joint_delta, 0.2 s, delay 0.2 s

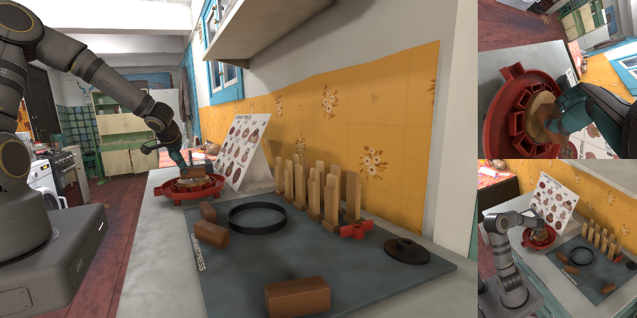R joints -82 22 -55 121 -94 -38 48, 401 287 103, 35 0 -94, 0 100 1, 21, tips 13 22 104, 18 55 105, 4 55 105. Torso joints 561. Base. Camera 353 -484 282, 29 93 -20, 95 -31 -8

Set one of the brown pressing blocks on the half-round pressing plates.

R499513528519604543400485t501518495i499489496m500493497 B500500500
